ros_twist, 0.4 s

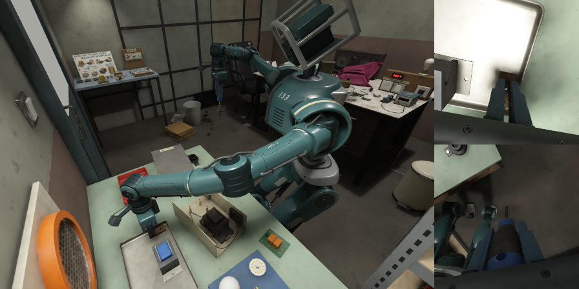R 369 -249 297, 0 1 -100, 36 -93 -1, 32. L 590 363 36, -1 1 -100, 57 -82 -1, 7. Base. Camera 321 762 662, 6 -83 -56, -100 -5 -3

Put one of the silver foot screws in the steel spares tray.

right_twist: {linear: {x: 0.000, y: 0.000, z: 0.000}, angular: {x: 0.00, y: 0.00, z: 0.00}}
right_gripper: {position: 0.000}
left_twist: {linear: {x: 0.000, y: 0.000, z: -0.020}, angular: {x: 0.00, y: 0.00, z: 0.00}}
left_gripper: {position: 0.000}
cmd_vel: {linear: {x: 0.000, y: 0.000}, angular: {z: 0.000}}
